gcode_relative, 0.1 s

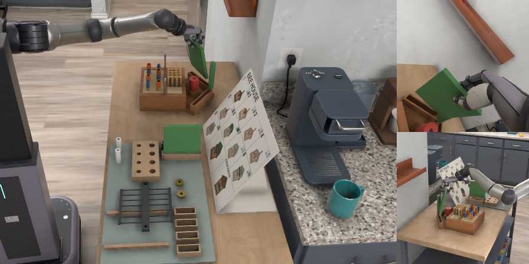R 204 -739 1039, 9 -26 -96, 31 -91 28, 7, tips 13 30 104, 20 50 105, 5 50 105, -8 36 47. Base. Camera -1289 -403 1897, 74 -19 -65, -19 -98 6

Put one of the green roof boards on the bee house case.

G91 G1 X0.4 Y0.1 Z-7.3 A0.0 B-0.1 C1.9 S0.0
M100 (thumb) 1.0 -1.0 1.2
M100 (ring) 0.0 1.0 0.1
